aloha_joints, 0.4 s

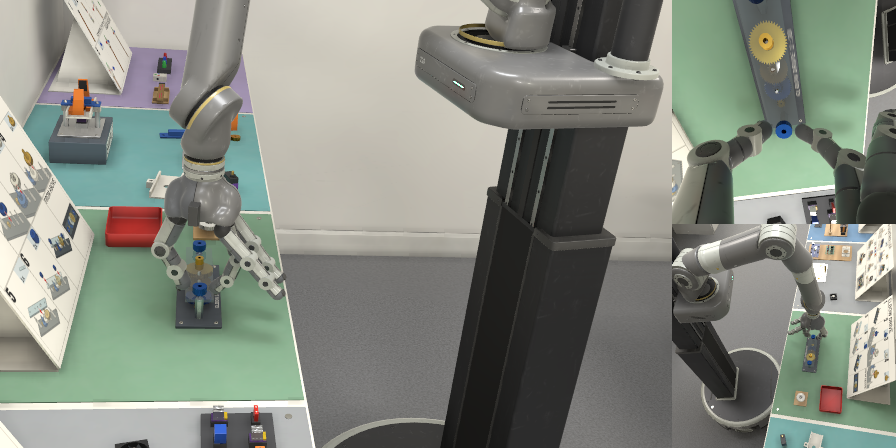R joints 16 59 16 114 -65 18 -109, 507 -6 837, 0 0 -100, -91 41 0, 28, tips 0 -27 176, 30 117 163, 0 24 178, -30 124 157. Torso joints 936. Camera 749 1143 1502, -33 -84 -43, -94 33 10
[0.274, 1.035, 0.281, 1.984, -1.130, 0.318, -1.897, 0.19, 0.000, -0.027, 0.176, 0.030, 0.117, 0.163, 0.000, 0.024, 0.178, -0.030, 0.124, 0.157, 0.936]

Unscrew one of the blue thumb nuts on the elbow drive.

[0.151, 1.014, 0.155, 1.983, -0.795, 0.232, -1.208, 0.18, 0.000, -0.027, 0.176, 0.030, 0.124, 0.157, 0.000, 0.025, 0.178, -0.030, 0.125, 0.157, 0.936]
